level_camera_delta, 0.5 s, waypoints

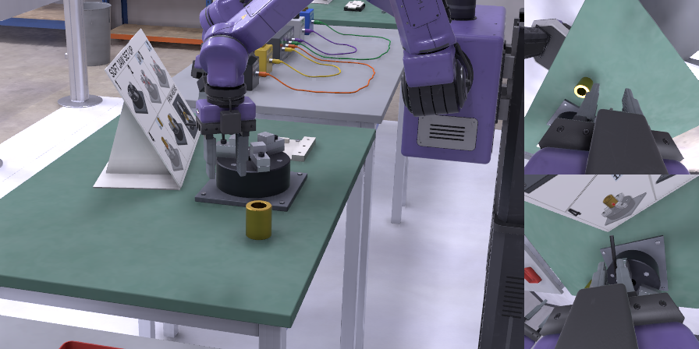R -114 552 1778, -14 93 -33, 38 36 85, 20. L -58 535 1410, 0 100 0, -96 0 -26, 44. Base. Camera 708, 0 36 93, 100 -1 0

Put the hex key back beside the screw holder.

R521508512431507527500 L500500500500500500500 B500500500
